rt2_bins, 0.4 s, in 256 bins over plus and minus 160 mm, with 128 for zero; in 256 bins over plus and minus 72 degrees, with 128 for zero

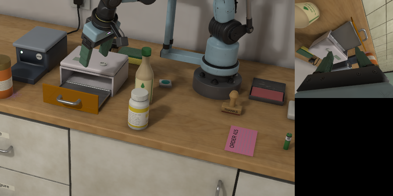R 252 -330 161, -20 -28 -94, 92 -37 -9, 68. Camera 1381 139 760, -83 -22 -51, -30 95 7

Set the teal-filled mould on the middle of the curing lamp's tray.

0 66 181 129 127 125 93 70
